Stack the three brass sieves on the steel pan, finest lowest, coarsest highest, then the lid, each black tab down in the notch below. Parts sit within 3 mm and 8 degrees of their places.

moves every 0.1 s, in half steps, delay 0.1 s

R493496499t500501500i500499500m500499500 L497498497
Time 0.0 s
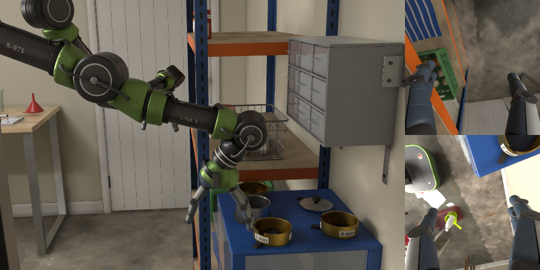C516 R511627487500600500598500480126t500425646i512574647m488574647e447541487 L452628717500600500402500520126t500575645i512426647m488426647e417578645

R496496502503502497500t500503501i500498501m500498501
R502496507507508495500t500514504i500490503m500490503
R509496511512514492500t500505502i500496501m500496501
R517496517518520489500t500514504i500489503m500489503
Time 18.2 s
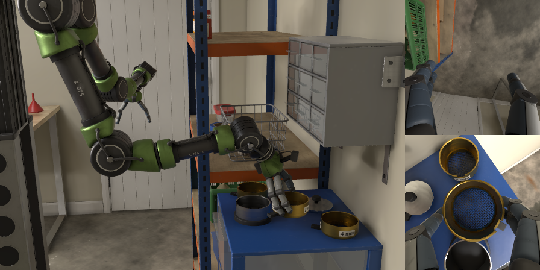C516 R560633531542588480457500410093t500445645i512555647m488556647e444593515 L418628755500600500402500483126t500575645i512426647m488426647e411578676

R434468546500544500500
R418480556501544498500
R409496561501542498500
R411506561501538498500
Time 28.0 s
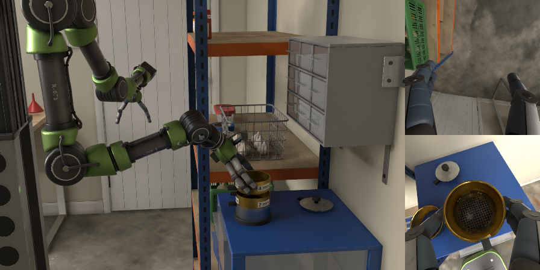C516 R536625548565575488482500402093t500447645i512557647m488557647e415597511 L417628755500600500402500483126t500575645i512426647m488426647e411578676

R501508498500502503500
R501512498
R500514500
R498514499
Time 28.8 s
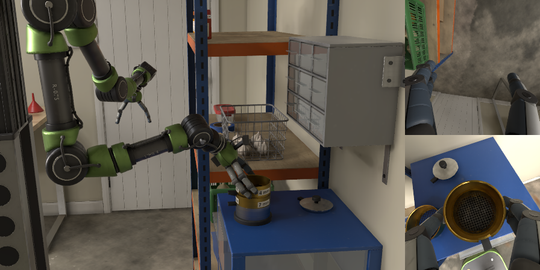C516 R536628548564576488481500402093t500447645i512557647m488557647e416597512 L417628756500600500402500483126t500575645i512426647m488426647e411578676

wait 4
R500500497t500511501i500490501m500490501
Rt500504500i500496500m500496500
Rt500499500i500501500m500501500
Rt500498500i500502500m500502500
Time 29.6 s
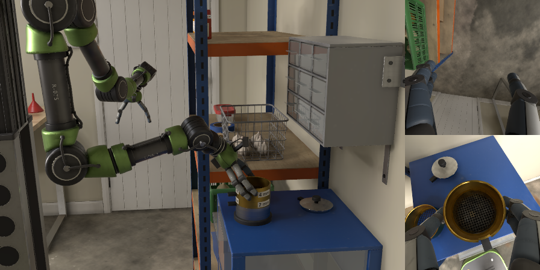C516 R536630548564576488481500402095t500446645i512558647m488558647e415597512 L417628756500600500402500483126t500575645i512426647m488426647e411578676

Rt500497500i500503500m500503500
Rt500496500i500504500m500504500
R497500497t500493500i500504500m500504500
Ri500501500m500501500
Ri500499500m500499500
Rt500499500
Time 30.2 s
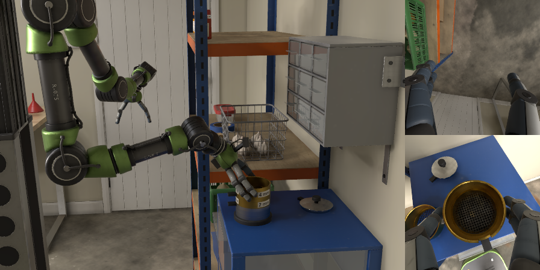C516 R536630548564576488481500402106t500439645i512562647m488562647e415597512 L417628755500600500402500483126t500575645i512426647m488426647e411578676

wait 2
R500478497t500493500i500506500m500506500
R500458497t500491500i500509500m500509500
R497440497502504504500
R492436504505508510500
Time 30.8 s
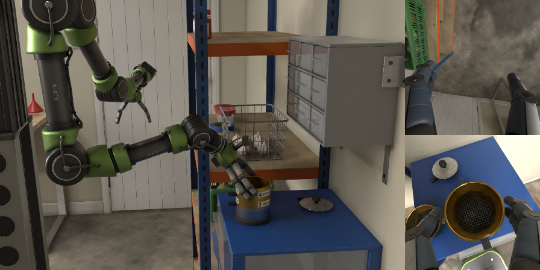C516 R536628548564576488481500402117t500432645i512566647m488567647e416597512 L417628756500600500402500483126t500575645i512426647m488426647e411578676

R485444521509516518500
R479454540512520526500
R471468562515526531500
R468478578519528537500
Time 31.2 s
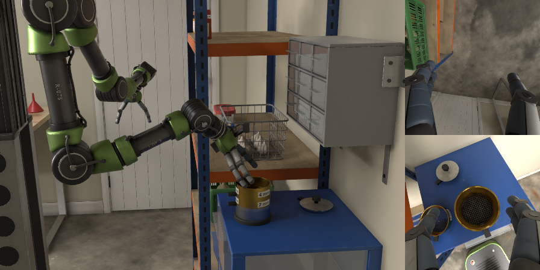C516 R535619550557581487475502403124t500429645i512570647m488570647e419597513 L417628755500600500402500483126t500575645i512426647m488426647e411578676

R469492589519530540500
R472502594519532540500
R483518591519532540500
R494532584519532540500
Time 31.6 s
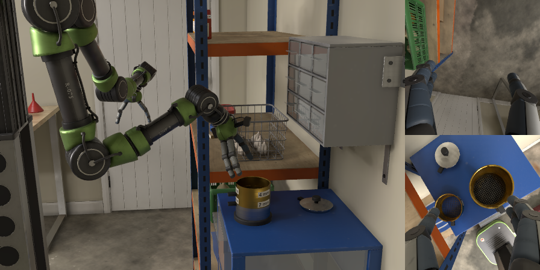C516 R530617563538592488459504409124t500429645i512570647m488570647e428596518 L417628756500600500402500483126t500575645i512426647m488426647e411578676

R513548571520530538500
R529560559519530537500
R544568548517526533500
R551568538515522529500
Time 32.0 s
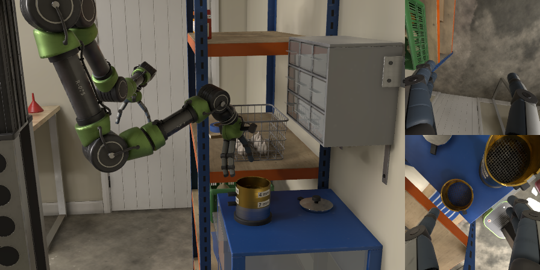C516 R530624576516598492444503417124t500429645i512570647m488570647e439593525 L417628756500600500402500483126t500575645i512426647m488426647e411578675

R551562530513518522500
R546552523510514516500
R530534515
R516518506
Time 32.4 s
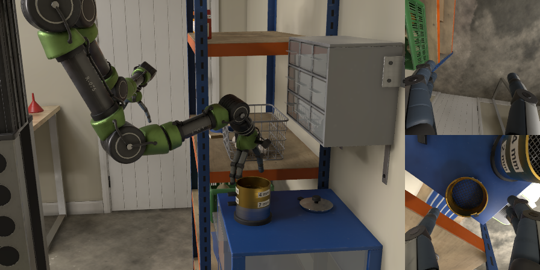C516 R538634582502600498435500424124t500429645i512570647m488570647e449589529 L418628756500600500402500483126t500575645i512426647m488426647e411578675

hold
hold
hold
hold
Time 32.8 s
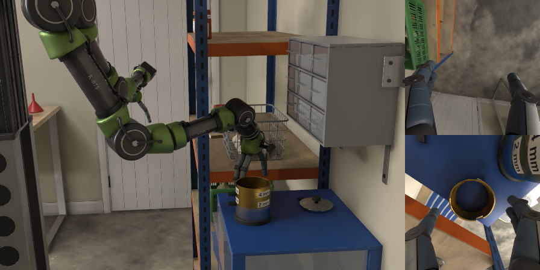C516 R540637583500600500434500425124t500429645i512570647m488570647e451588530 L417628756500600500402500483126t500575645i512426647m488426647e411578675

R498514499
R498528499t500505500i500496500m500496500
R497544500t500506500i500495500m500495500
R498552499t500506500i500495500
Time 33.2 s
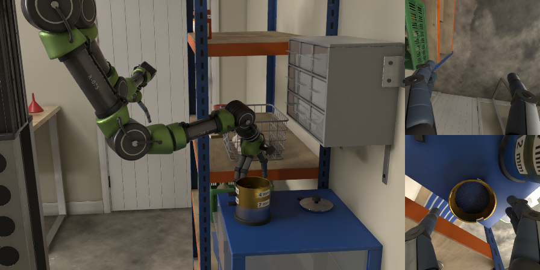C516 R540639583500600500434500425119t500432645i512568647m488568647e451588530 L417628756500600500402500483126t500575645i512426647m488426647e411578675

R497546497t500506500i500496500m500496500
R497536497t500506500i500496500m500496500
Rt500506500i500496500m500496500
R498510499t500506500i500496500m500496500
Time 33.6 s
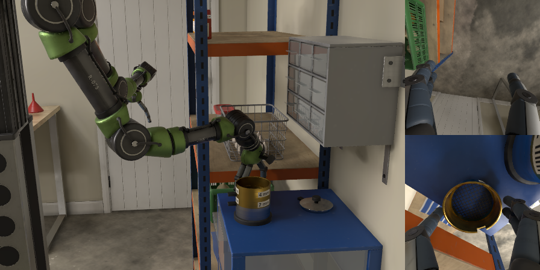C516 R540646583500600499434500425106t500439645i512562647m488562647e451588530 L417628756500600500402500483126t500575645i512426647m488426647e411578675

Rt500506500i500496500m500496500
Rt500506500i500496500m500496500
Rt500499500i500496500m500496500
Rt500498500i500495500m500495500
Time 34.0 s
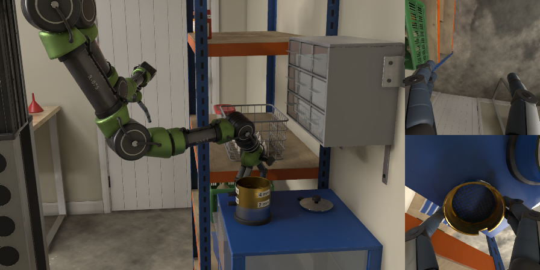C516 R540647583500600500434500425096t500445645i512558647m488558647e451588530 L417628756500600500402500483126t500575645i512426647m488426647e411578675

Rt500504500i500499500m500499500
Rt500512501i500497501m500497501
R498496496t500517500i500494501m500494501
R498486496i500490501m500491501
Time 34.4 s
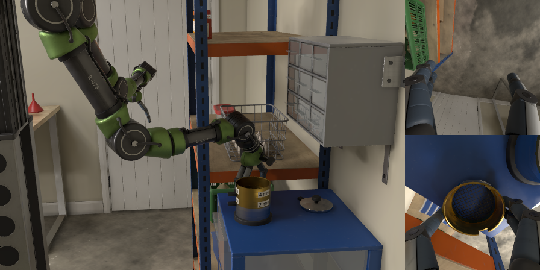C516 R540647583500600500434500425094t500447645i512558647m488558647e451588530 L417628756500600500402500483126t500575645i512426647m488426647e411578675

R498472493502498501500i500488501m500488501
R497448485502496501500i500487501
R494426476500492500500
R489402475500486500500i500488501
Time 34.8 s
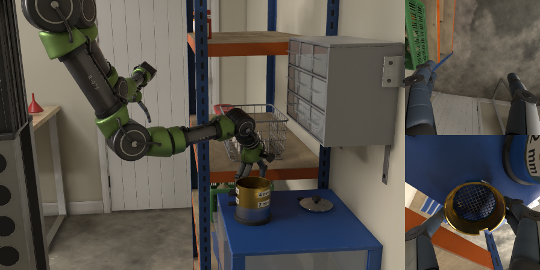C516 R540643582500600500435500424092t500448645i512557647m488558647e451588530 L418628756500600500402500483126t500575645i512426647m488426647e411578675

R486384480500482500500
R484376481500476500500
R485378477500472500500
R489396457500468500500
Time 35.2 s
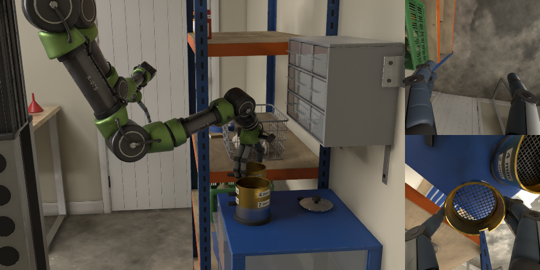C516 R538626579500600500442500418092t500448645i512557647m488558647e451588528 L417628755500600500402500483126t500575645i512426647m488426647e411578675

R490418434500466500500
R494446408500464500500
R497470390500466500500
R497492380500468503500
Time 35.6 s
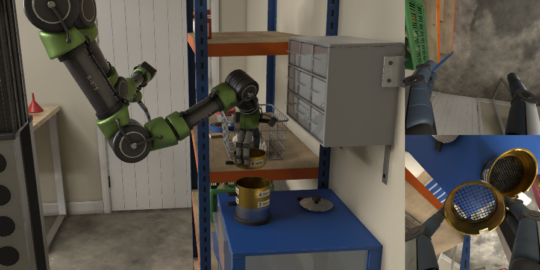C516 R537614569501600500458500409092t500448645i512557647m488558647e453588526 L418628756500600500402500483126t500575645i512426647m488426647e411578675

R499508381500470503500
R499518397500474500500
R500522416500478500500
R500518445
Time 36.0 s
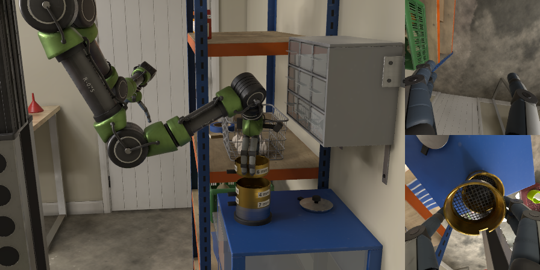C516 R537615552500600500473500404092t500448645i512557647m488558647e453589519 L417628755500600500402500483126t500575645i512426647m488426647e411578675

R497512469
hold
hold
hold
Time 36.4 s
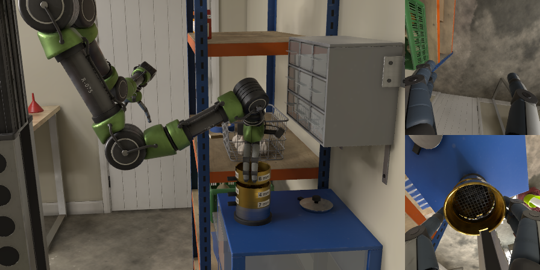C516 R537617547500600500477500403092t500448645i512557647m488558647e452589517 L417628756500600500402500483126t500575645i512426647m488426647e411578676

hold
R498500499
R500504500
R500508503
R500510503
R500512500
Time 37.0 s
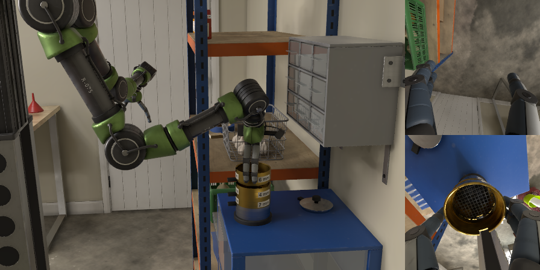C516 R537618547500600500477500403092t500448645i512557647m488558647e452589517 L417628755500600500402500483126t500575645i512426647m488426647e411578676

R500514500
R498514499
R498514499
R497514497
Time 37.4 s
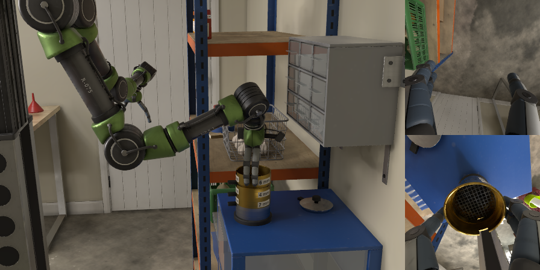C516 R537620548500600500477500403092t500448645i512557647m488558647e452590517 L417628756500600500402500483126t500575645i512426647m488426647e411578676

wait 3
Rt500510501i500491501m500491501
Rt500503500i500497500m500497500
Rt500499500i500501500m500501500
Rt500498500i500502500m500502500
Rt500497500i500503500m500503500
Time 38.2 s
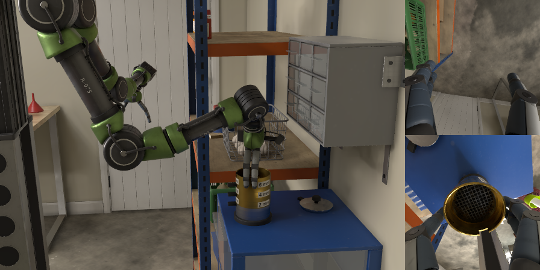C516 R537622548500600500477500403096t500446645i512559647m488559647e451590517 L417628755500600500402500483126t500575645i512426647m488426647e411578676

Rt500496500i500504500m500504500
Rt500492500i500504500m500504500
Ri500501500m500501500
Rt500496500i500498500m500498500
Ri500498500m500498500
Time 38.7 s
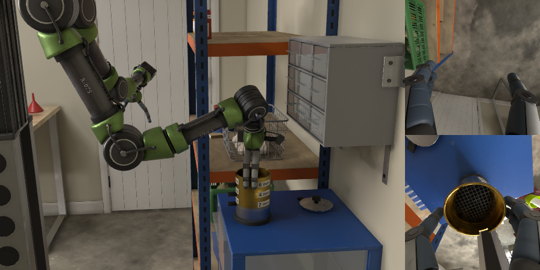C516 R537622548500600500477500403107t500438645i512562647m488562647e451590517 L417628756500600500402500483126t500575645i512426647m488426647e411578676

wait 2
R498478496t500495500i500505500m500504500
R498458496t500505500i500496500m500496500
R498440499498502496500t500513500i500488500m500488500
R502438507495506490500t500512500i500488500m500488500
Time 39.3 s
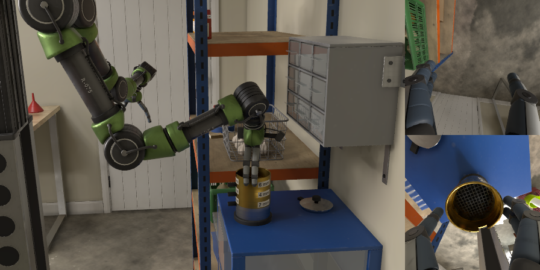C516 R537618547500600500477500403105t500439645i512561647m488560647e452590517 L417628756500600500402500483126t500575645i512426647m488426647e411578676

R511442530491510482500t500512500i500488500m500501500
R520452557489514475500t500512500i500488500m500505500
R532464583487518468500t500512500i500488500
R541476600487520463500t500512500i500488500
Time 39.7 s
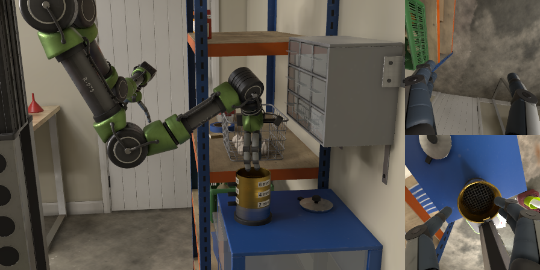C516 R540610552509599495472498404079t500455645i512545647m488557647e452589519 L417628755500600500402500483126t500575645i512426647m488426647e411578676

R547492605485522459500t500501500i500499500m500498500
R549508602485522456500t500504499i500497499m500492500
R548532585487522457500t500504500i500495500m500493500
R546556566487520460500i500495500m500488500
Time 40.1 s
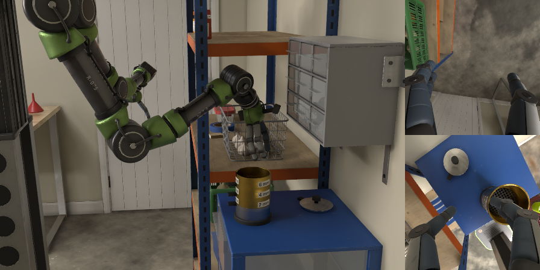C516 R548609568528595485460497408067t500462645i512538646m488553647e452588527 L417628756500600500402500483126t500575645i512426647m488426647e411578676

R544582538489518464500i500496501m500488500
R544602513487516468500i500498500m500488500
R548614493491512474500m500488500
R555612478493510481500t500504500i500497500m500499500
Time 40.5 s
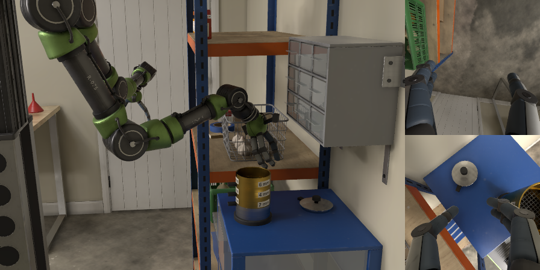C516 R556621574543587475450499413054t500466645i512534647m488540647e449589531 L417628756500600500402500483126t500575645i512426647m488426647e411578675

R567596470t500509498i500493499m500498499
R581576464500502494500t500501500i500499500m500499500
R591548464503498500500t500497500i500502500m500495500
R598522465503496505500
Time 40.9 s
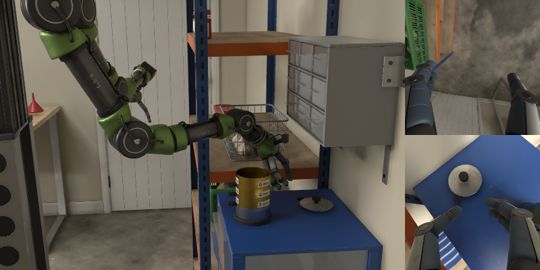C516 R566635571547583471448500415046t500470645i512530646m488537646e453587531 L417628755500600500402500483126t500575645i512426647m488426647e411578675

R591506470504494508500
R579498475505494510500
R553498484
hold
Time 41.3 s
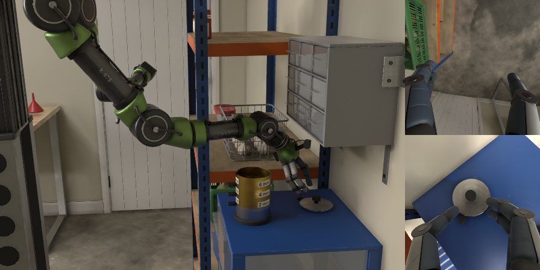C516 R580637566544586474450499413049t500467645i512533646m488533647e466579533 L418628756500600500402500483126t500575645i512426647m488426647e411578675

hold
hold
hold
hold
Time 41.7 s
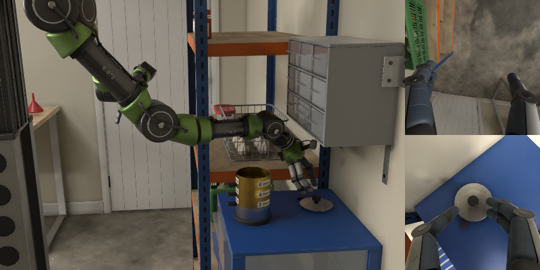C516 R583637566544586475451500413049t500467645i512533646m488533647e470577533 L417628756500600500402500483126t500575645i512426647m488426647e411578675

R504508493
R509520489t500504500i500496500m500496500
R514532486i500495500m500495500
R519538484t500504500m500495500
